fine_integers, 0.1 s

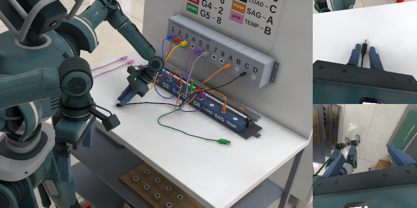R 311 -366 412, 0 0 -100, 0 -100 0, 110. L 179 425 28, -54 -36 -76, -55 84 0, 24. Base. Camera 611 -1077 1090, -16 81 -56, 97 25 8
31147,-36590,41172,31413,17,5,11000,17857,42538,2787,6982,-23468,2635,2383,0,0,0

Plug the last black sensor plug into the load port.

31158,-36587,41171,31413,18,4,11000,17867,42555,1966,6996,-23482,2638,2383,-4,2,2
